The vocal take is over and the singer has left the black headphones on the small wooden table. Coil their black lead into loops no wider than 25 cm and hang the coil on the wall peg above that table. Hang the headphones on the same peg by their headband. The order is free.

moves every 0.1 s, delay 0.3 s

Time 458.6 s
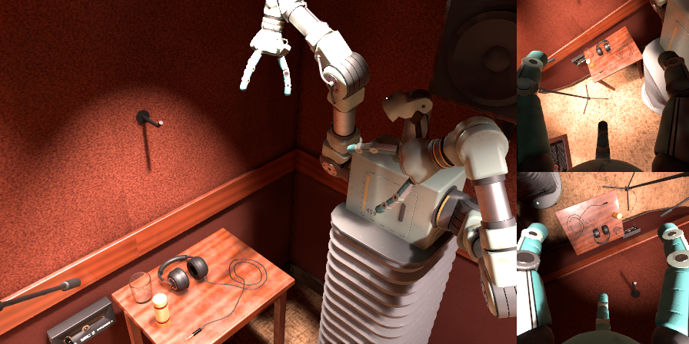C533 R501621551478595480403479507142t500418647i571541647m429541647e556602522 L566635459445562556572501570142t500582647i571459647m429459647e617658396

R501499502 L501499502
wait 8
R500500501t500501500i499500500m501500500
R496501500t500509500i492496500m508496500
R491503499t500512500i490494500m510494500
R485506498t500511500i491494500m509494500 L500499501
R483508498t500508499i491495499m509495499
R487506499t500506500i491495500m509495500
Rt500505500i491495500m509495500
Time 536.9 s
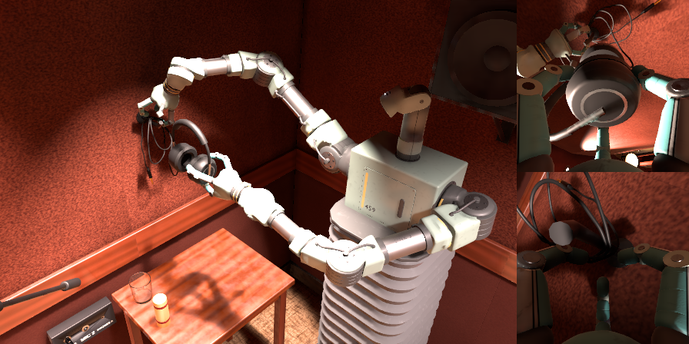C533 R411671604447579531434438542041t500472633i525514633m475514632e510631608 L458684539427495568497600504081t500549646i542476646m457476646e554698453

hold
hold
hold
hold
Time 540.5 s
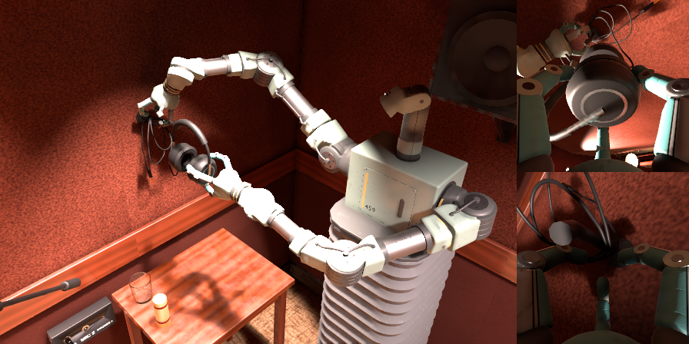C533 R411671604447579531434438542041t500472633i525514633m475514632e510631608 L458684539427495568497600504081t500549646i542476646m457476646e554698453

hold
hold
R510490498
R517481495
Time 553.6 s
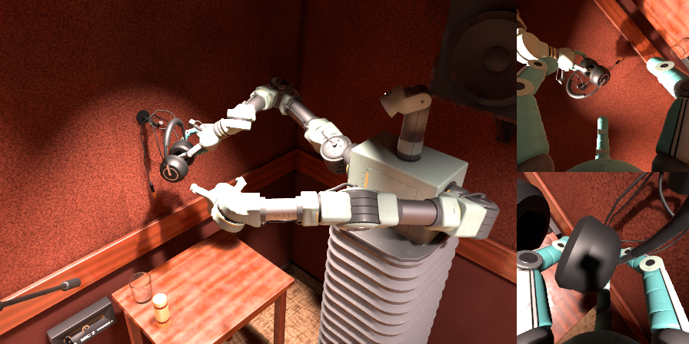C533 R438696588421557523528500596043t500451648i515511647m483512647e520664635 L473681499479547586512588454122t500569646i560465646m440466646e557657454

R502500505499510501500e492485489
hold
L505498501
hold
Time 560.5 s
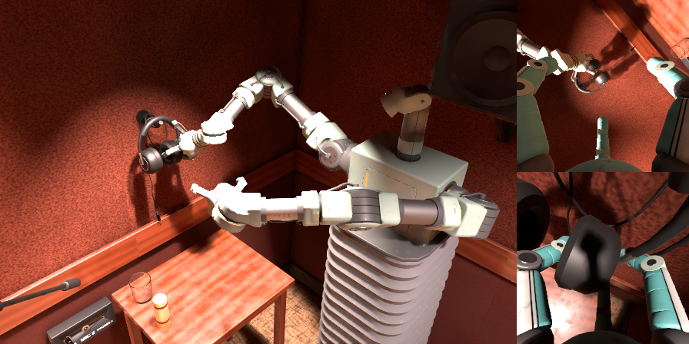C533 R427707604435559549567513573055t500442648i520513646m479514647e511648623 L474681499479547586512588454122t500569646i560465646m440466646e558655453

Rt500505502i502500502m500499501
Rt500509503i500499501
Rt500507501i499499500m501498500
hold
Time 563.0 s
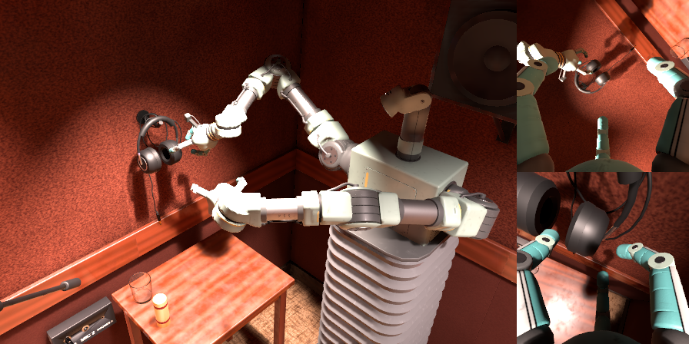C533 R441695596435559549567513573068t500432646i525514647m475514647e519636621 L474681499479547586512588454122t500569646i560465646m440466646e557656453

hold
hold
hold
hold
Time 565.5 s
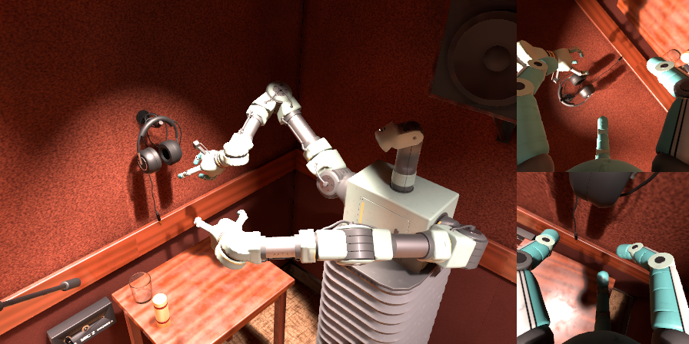C533 R445723594436559549567513573068t500432646i525514647m475514647e519664621 L474711499479547586512588454122t500569646i560465646m440466646e557686453

R502514500e500522499 L503515501e497527505
R502508500e500515499 L504509501e497519505
hold
L504499500
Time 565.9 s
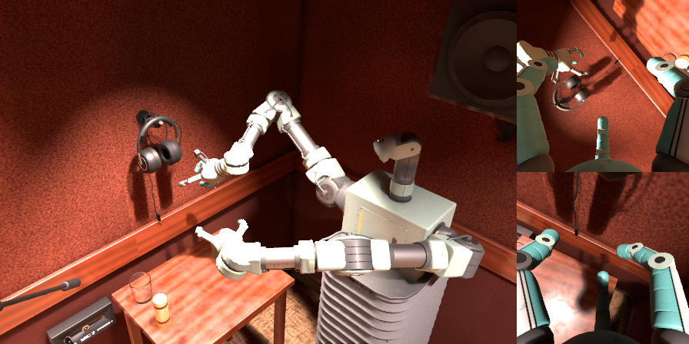C533 R445731594436559549567513573068t500432646i525514647m475514647e520673621 L474719499479547586512588454122t500569646i560465646m440466646e557694453

hold
hold
hold
R500500501t500503500i503502500m497502500
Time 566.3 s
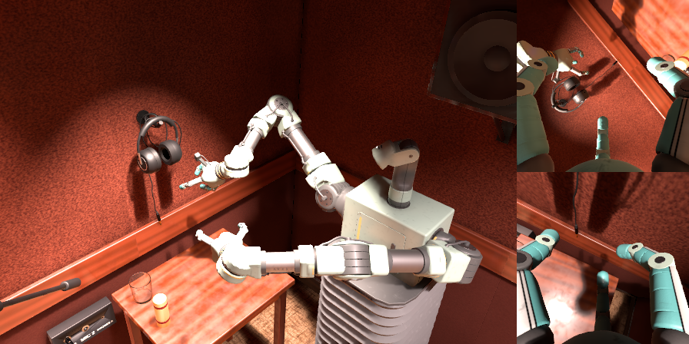C533 R445732594435559549567513573068t500432646i525514647m475514647e520674621 L474721499479547586511588454122t500569646i560465646m440466646e557696453

R498502501502498498500t500518500i505503489m495503489
R495506501505494496500t500520500i502501486m497502486
R491513500508489494500t500517500m499500488
R485519501511485491500t500512497m499501495
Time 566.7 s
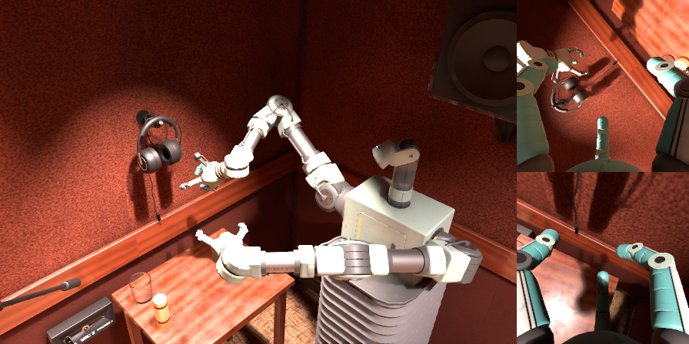C533 R445732594436559549567513573068t500434647i526515646m474515646e520674621 L474721499479547586512588454122t500569646i560465646m440466646e557696453

R480525501515481488500t500512492i499499499m501499499
R476529501518478486500t500511489
R474532501519475485500t500509490i499499500
R473533502520474484500
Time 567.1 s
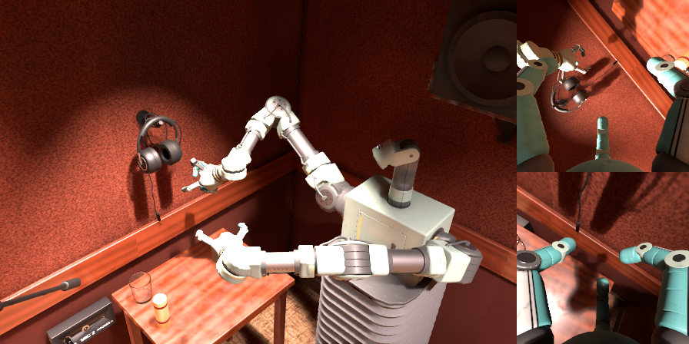C533 R440738594434560546556499583055t500457645i527515633m473516633e517676620 L474721499479547586512588454122t500569646i560465646m440466646e557696453

R472534502520473484500t500503497
R472533502520474484500t500503499
R473533501519474485500t500500501i498499499m502499499
R475530501518476485500t500502500i495497497m505497497
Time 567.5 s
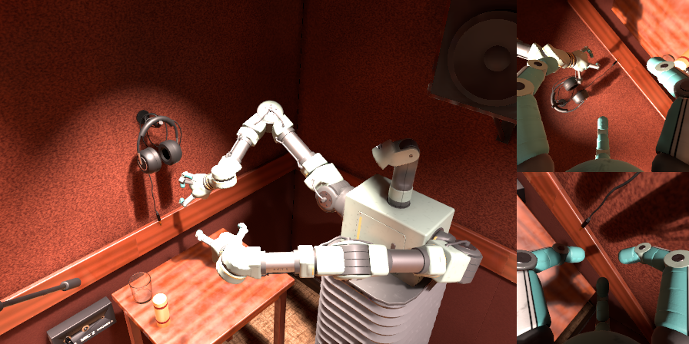C533 R431749594433562541530472591046t500467634i526515633m474515633e512679618 L474721499479547586512588454122t500569646i560465646m440466646e557696453

R478526501516479487500t500499500i498500499m502499499
R482521501513482490500t500503498i496498499m504498499
R488515501510487493500t500501499i503502501m497502501
R492509501507491495500m497502501
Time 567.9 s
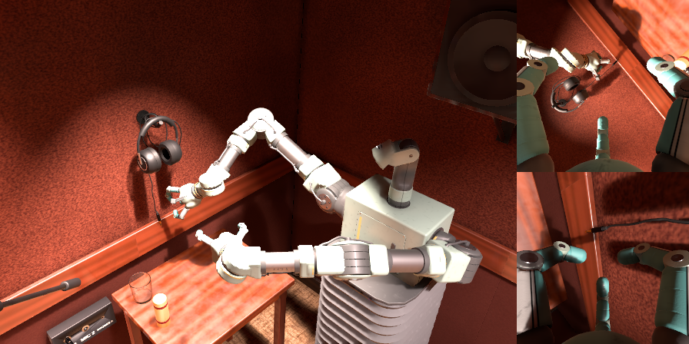C533 R419763595434567535488445583040t500469634i523513631m477513631e503686613 L474721499479547586512588454122t500569646i560465646m440466646e557696453

R497504500
R500501500501498499500
hold
hold
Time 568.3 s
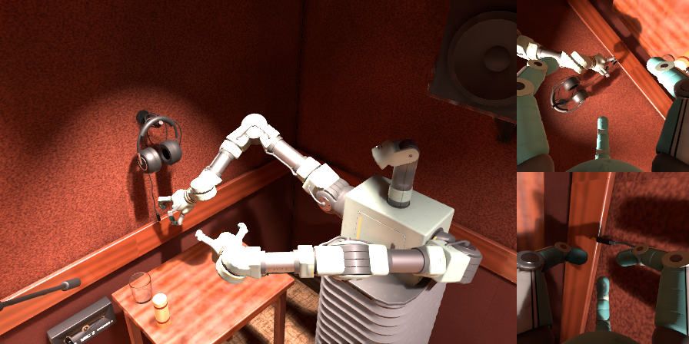C533 R414769595436569533470438572042t500471632i525514632m475514632e499688610 L474721499479547586512588454122t500569646i560465646m440466646e558696453

hold
Rt500506500i497498501m503499501
hold
Rt500507500i497498501m503498501
Rt500507499i497498501m503498501
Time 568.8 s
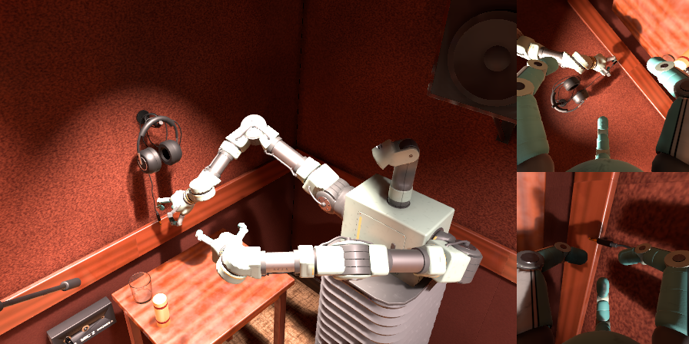C533 R414770595436569532469438571043t500471632i525515632m475515632e499688611 L474721499479547586512588454122t500569646i560465646m440466646e557696453

Rt500507499i497498501m503498501
Rt500506499m503498501
Rt500504500i497498501m503498501
Rt500502501i497499501m503498501
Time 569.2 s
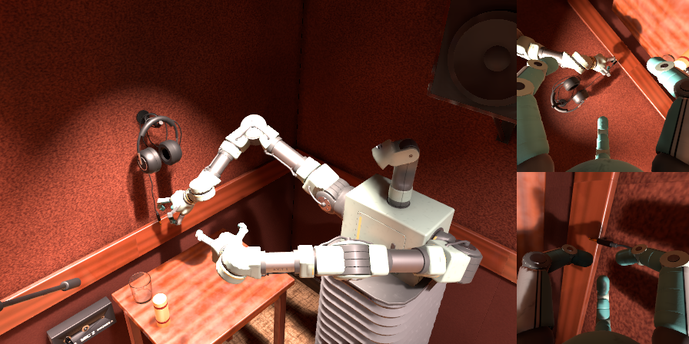C533 R414770595436569532469438572031t500480632i522512634m478513634e499688611 L474721499479547586512588454122t500569646i560465646m440466646e557696453

Ri497499501m503498501
Rt500500501i497498501m503498501
Rt500500501i497498501m503498501
Rt500500501i497498501m503498501
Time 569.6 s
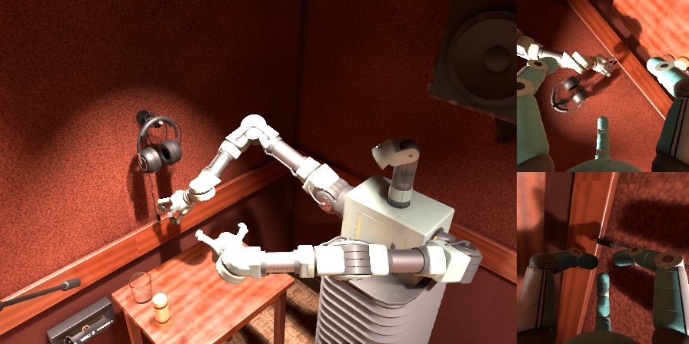C533 R414770595436569532469438572023t500485632i519511635m482511635e499688611 L474721499479547586512588454122t500569646i560465646m440466646e557696453

Ri497498501m503499501
R501499500t500500501i498499501m502499501
R495504503i499500501m500500501
R489509506t500499501i501500502m499500502
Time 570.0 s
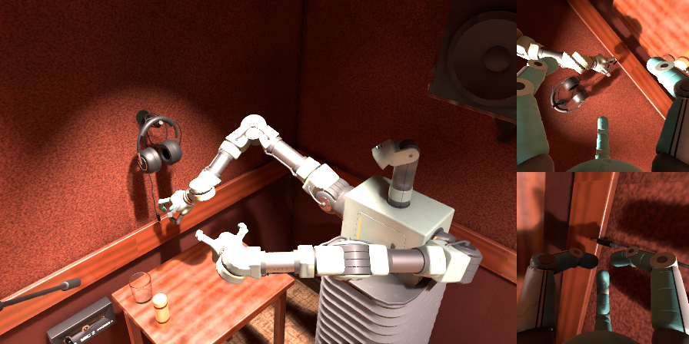C533 R414770595436569532469438572018t500485633i515509636m485508636e499688611 L474721499479547586512588454122t500569646i560465646m440466646e557696453

R484514508m499501502
R483515509t500499501i501501502m499501502
R486513508t500500501i501501502m499501502
R489510506i501501502m498501502
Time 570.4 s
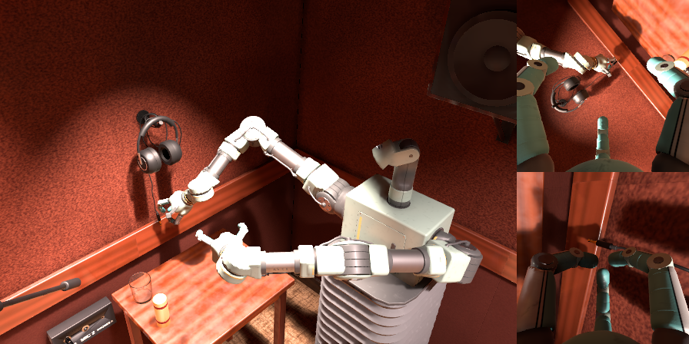C533 R412771596436569532469438572017t500485634i514508638m486508638e498691611 L474721499479547586511588454122t500569646i560465646m440466646e557696453

R492508505i502501502m498501502
R494507504i502501502m498501502
R497504503i502501502m498501502
Rt500499501i502501502m498501502
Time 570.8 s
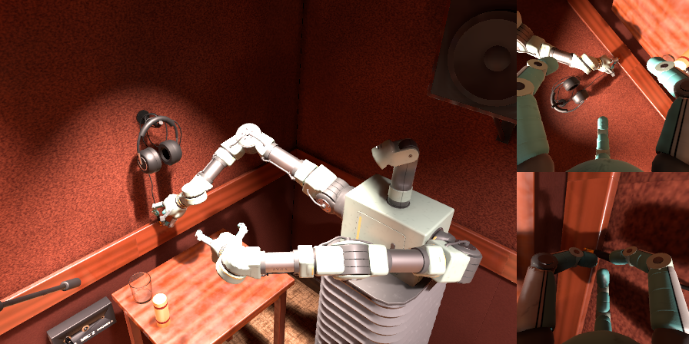C533 R405777599436569532469438572020t500484635i516509640m484510641e495699610 L474721499479547586512588454122t500569646i560465646m440466646e558696453

Rt500499502i502501502m498501502
Rt500498504i502501502m498501502
Rt500497504i502501502m498501502
R502498501t500503503i497498501m503498501
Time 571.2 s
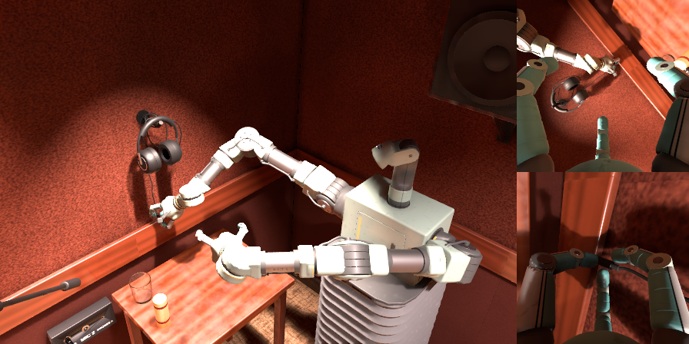C533 R403780600436569532469438572025t500483637i519511643m481511644e494701610 L474721499479547586512588454122t500569646i560465646m440466646e558696453

Rt500503503i497498501m503498501
Rt500502503
Rt500502502i497498500m503498500
Rt500503502i497498501m503498501
Ri497498500m503498500
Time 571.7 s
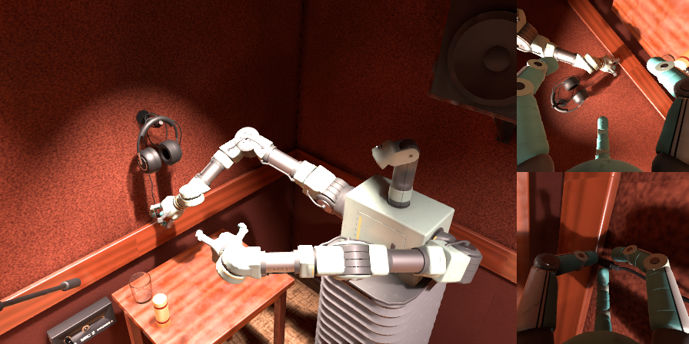C533 R403780600436569532469438572022t500484642i518510645m482510645e494701610 L474721499479547586512588454122t500569646i560465646m440466646e557696453

Rt500504501i497498500m503498500
Rt500504500i497498500m503498500
Rt500504500i497499500m503498500
Rt500504500i496499500m504499500
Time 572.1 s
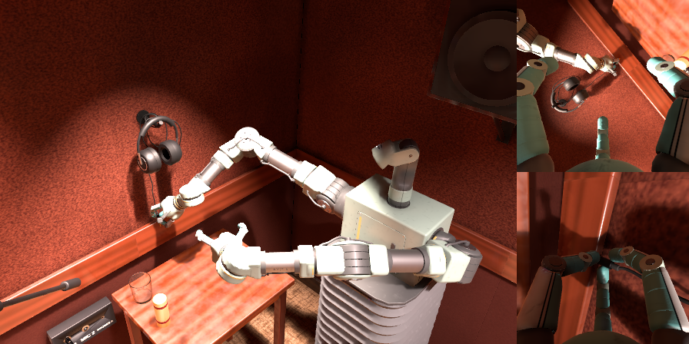C533 R403780600436569532469438572015t500488644i515508646m485508646e494701610 L474721499479547586512588454122t500569646i560465646m440466646e557696453

Rt500504500
Rt500504500i496500500m504500500
Rt500505500i496500500m504500500
Rt500505499m504500500
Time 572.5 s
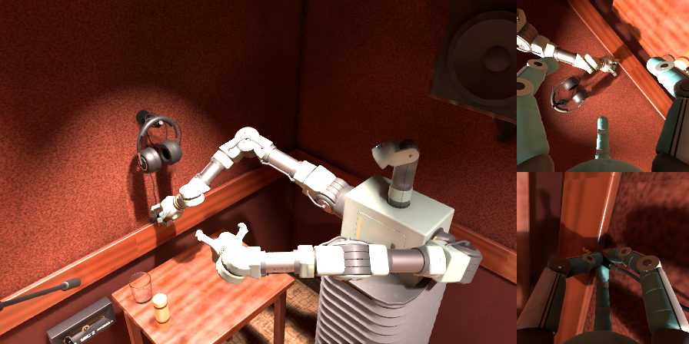C533 R403780600436569532469438572010t500492645i513507647m486508647e494701610 L474721499479547586512588454122t500569646i560465646m440466646e557696453

Rt500505499i497499500m503499500
hold
hold
hold
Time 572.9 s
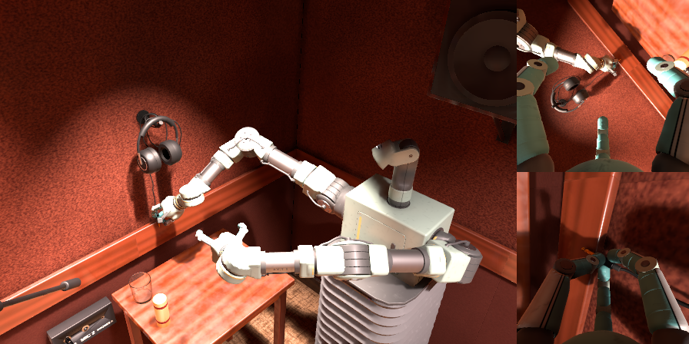C533 R403780600436569532469438572008t500496645i512508648m486510649e494701610 L474721499479547586512588454122t500569646i560465646m440466646e557696453

hold
R509494496t500495501
R515490492500499500500t500496500m503497499
R520487488t500495500
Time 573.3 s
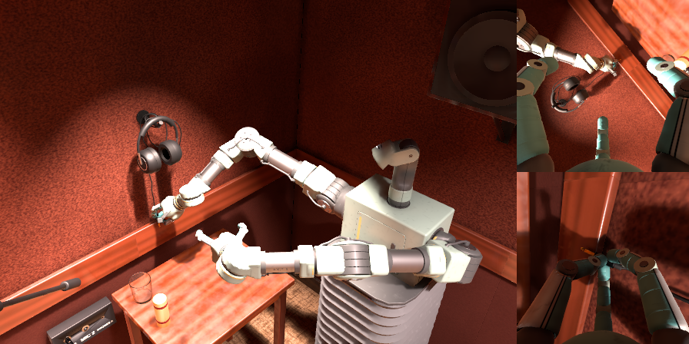C533 R403780600436569532469438572006t500498645i512508648m487509649e494701610 L474721499479547586512588454122t500569646i560465646m440466646e557696453

R522485486t500498500m504498499
R527483481499499499500t500500501
R532478477498499498500
R537476473498499497500
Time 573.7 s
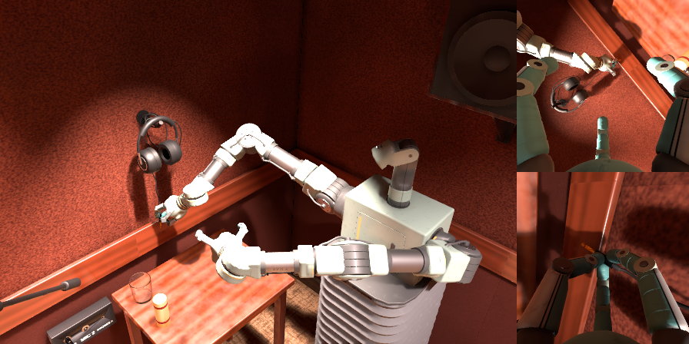C533 R409776596435569532468438571008t500493645i512508648m487507649e496696611 L474721499479547586512588454122t500569646i560465646m440466646e557696453

R539474472499498496500
R539472471499498496500
R538470471499498497500e512474494
R536468470499498498500
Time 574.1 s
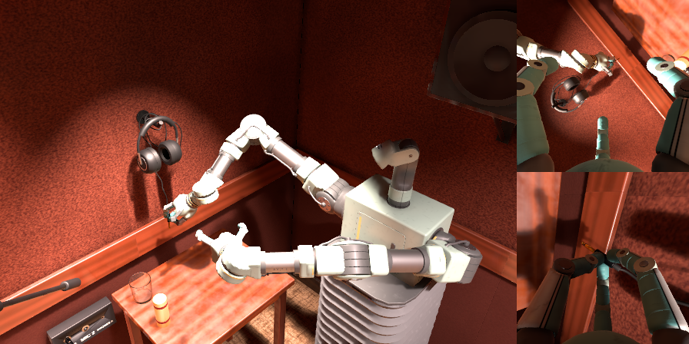C533 R421769586437572529465440572007t500494646i512508648m488507649e500685609 L474721499479547586512588454122t500569646i560465646m440466646e557696453

R535466471499498498500
R532463471499498498500
R531462472499498498500
R529459473499498498500
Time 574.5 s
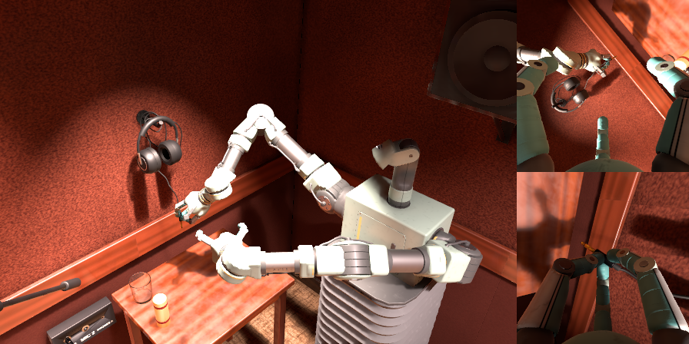C533 R434757575438574527461442572007t500494646i512508648m488507649e506674607 L474721499479547586512588454122t500569646i560465646m440466646e557696453

R526457476499498499500
R521454480499498500500
R516452484499498502500e517487502
R511451489e514494508
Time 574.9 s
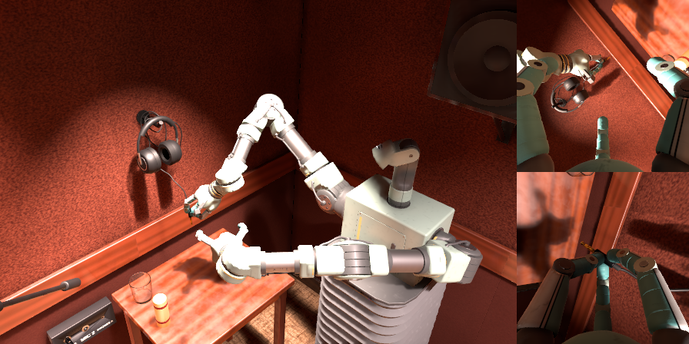C533 R444743565439576524458444571007t500494646i512508648m488507649e513663603 L474721499479547586512588454122t500569646i560465646m440466646e557696453

R507450494499499503500e511500511
R503450497499499504500e511498509
R501449498499499505500e509499508
R501449499499499505500e508498505
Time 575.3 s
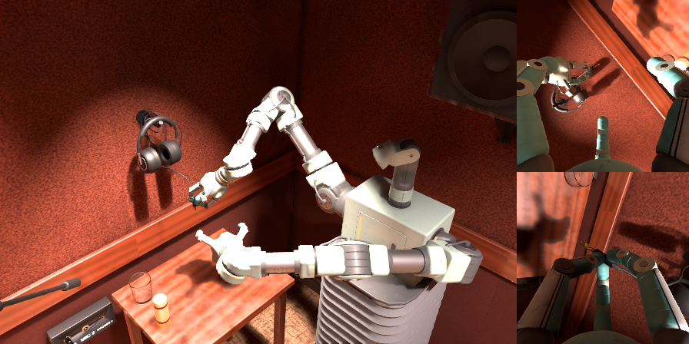C533 R448726560437575522458443571007t500494646i512508648m488507649e520659605 L474721499479547586512588454122t500569646i560465646m440466646e557696453

R501450499500499504500e506500504
R501457499500500504500e505498500
R501467499500500503500
R501481500
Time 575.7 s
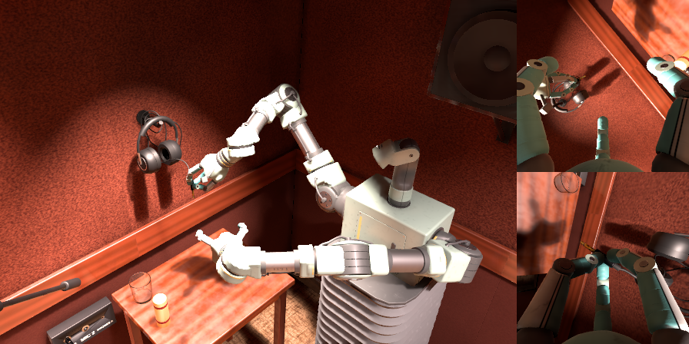C533 R448707560433571520460442571007t500494646i512508648m488507649e524658608 L474721499479547586512588454122t500569646i560465646m440466646e557696453

hold
hold
hold
hold
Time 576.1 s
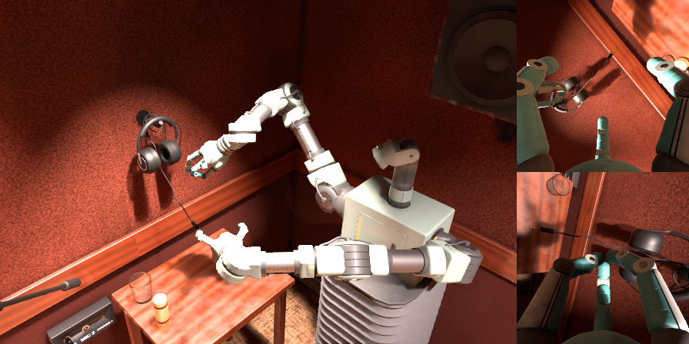C533 R448699559431570520461441571005t500494646i510507648m490506648e526657608 L474721499479547586512588454122t500569646i560465646m440466646e557696454

hold
hold
hold
hold
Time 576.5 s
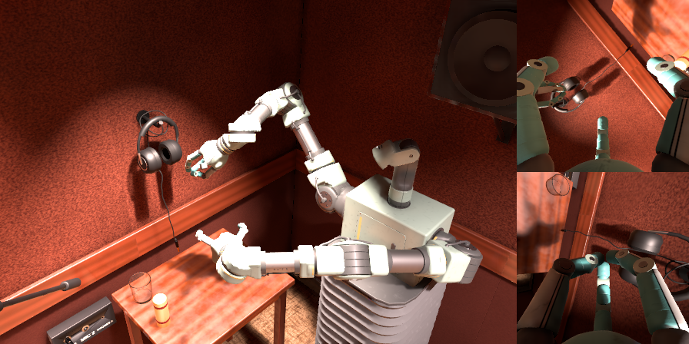C533 R448699560431569520461441571005t500494646i510507648m490506648e526657608 L474721499479547586512588454122t500569646i560465646m440466646e557696454

hold
hold
hold
hold
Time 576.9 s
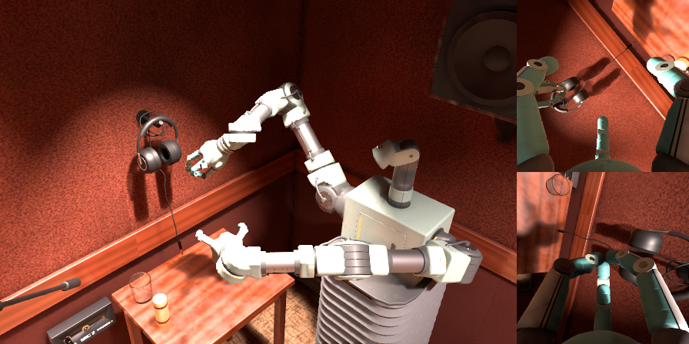C533 R448699560431569520461441571005t500494646i510507648m490506648e526657608 L474721499479547586512588454122t500569646i560465646m440466646e557696454

R502498500
hold
hold
hold
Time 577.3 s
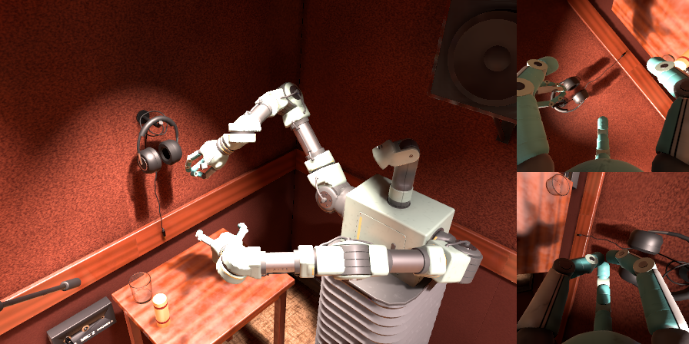C533 R448699560431569520461441571005t500494646i510507648m490506648e526657608 L474721499479547586512588454122t500569646i560465646m440466646e557696454

hold
hold
hold
hold
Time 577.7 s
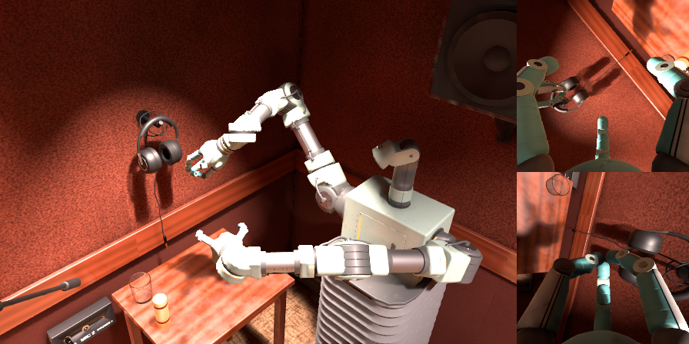C533 R448699560431569520461441571005t500494646i510507648m490506648e526657608 L474721499479547586512588454122t500569646i560465646m440466646e557696454

hold
hold
hold
hold
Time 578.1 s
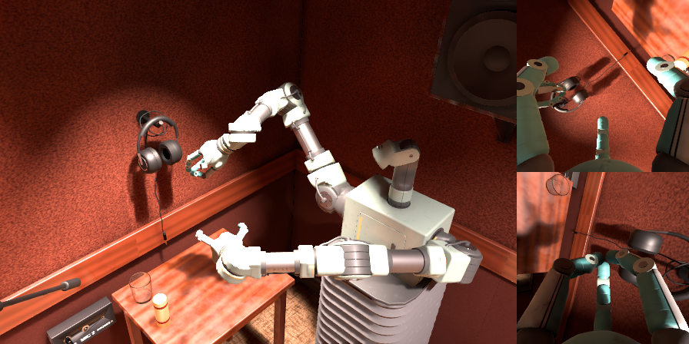C533 R448699560431569520461441571005t500494646i510507648m490506648e526657608 L474721499479547586512588454122t500569646i560465646m440466646e557696454

hold
hold
hold
hold
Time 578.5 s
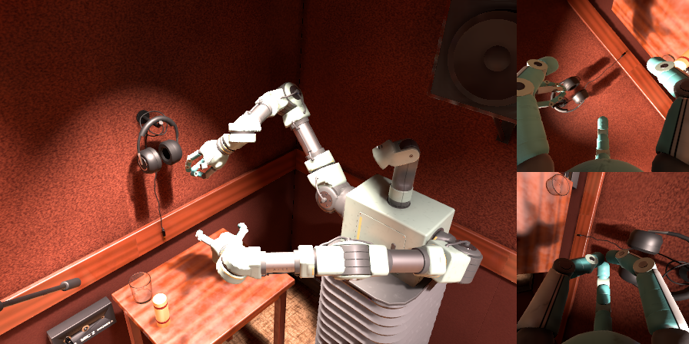C533 R448699560431569520461441571005t500494646i510507648m490506648e526657608 L474721499479547586512588454122t500569646i560465646m440466646e557696454

hold
hold
hold
hold
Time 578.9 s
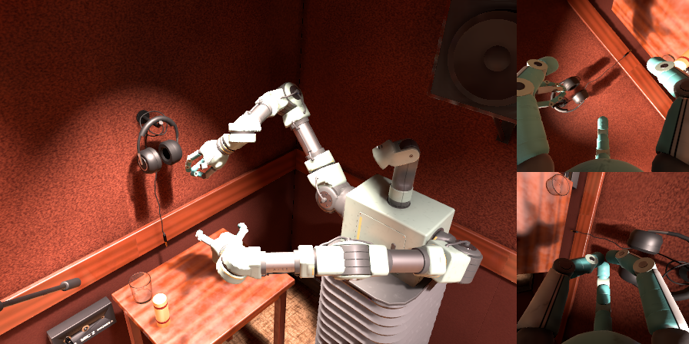C533 R448699560431569520461441571005t500494646i510507648m490506648e526657608 L474721499479547586512588454122t500569646i560465646m440466646e557696454

hold
hold
hold
hold
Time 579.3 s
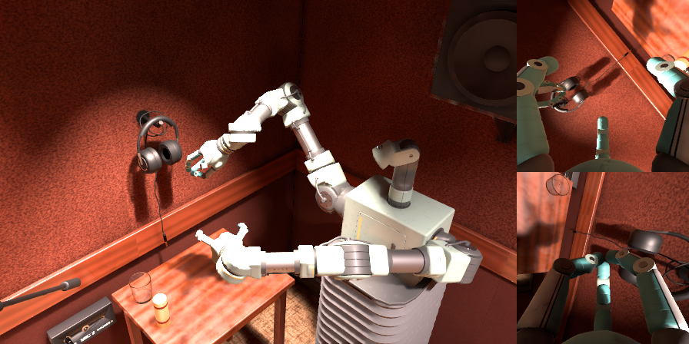C533 R448699560431569520461441571005t500494646i510507648m490506648e526657608 L474721499479547586512588454122t500569646i560465646m440466646e557696454

hold
hold
hold
hold
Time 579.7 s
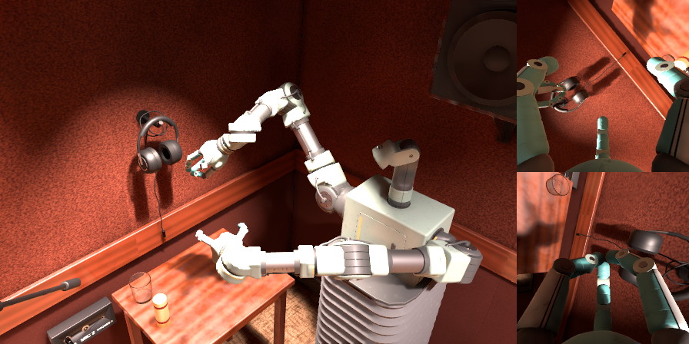C533 R448699560431569520461441571005t500494646i510507648m490506648e526657608 L474721499479547586512588454122t500569646i560465646m440466646e557696454

hold
hold
hold
hold
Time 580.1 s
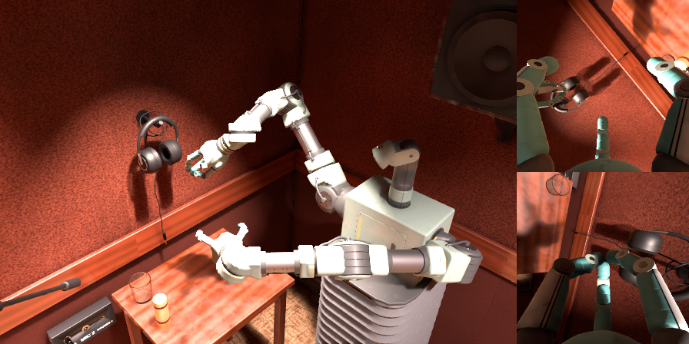C533 R448699560431569520461441571005t500494646i510507648m490506648e526657608 L474721499479547586512588454122t500569646i560465646m440466646e557696454

hold
hold
hold
hold
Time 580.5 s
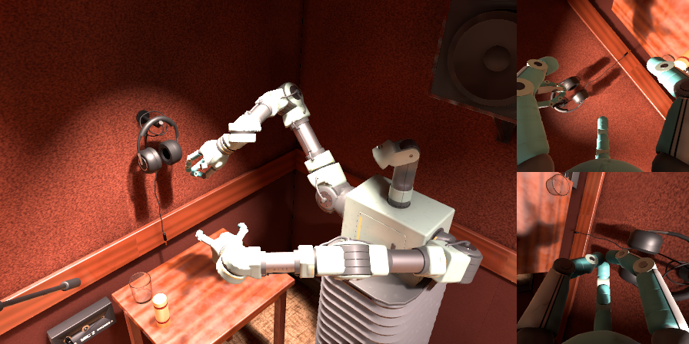C533 R448699560431569520461441571005t500494646i510507648m490506648e526657608 L474721499479547586512588454122t500569646i560465646m440466646e557696454

hold
hold
hold
Rt500495502i504502502m496502502
